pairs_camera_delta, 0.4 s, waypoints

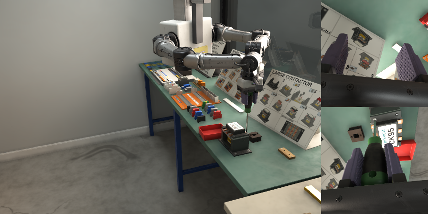R 388 -29 1250, 7 91 40, -97 16 -20, 31. L 458 -120 1440, 4 93 37, -70 -24 67, 75. Base. Camera 763, -7 -91 -40

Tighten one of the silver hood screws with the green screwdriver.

R: position x=-1 y=+8 z=+3 rotation rx=+1.4 ry=+16.4 rz=+7.2 grip=-31 | L: position x=+0 y=+0 z=+0 | base forward=+0 left=+0 turn_left=+0.0
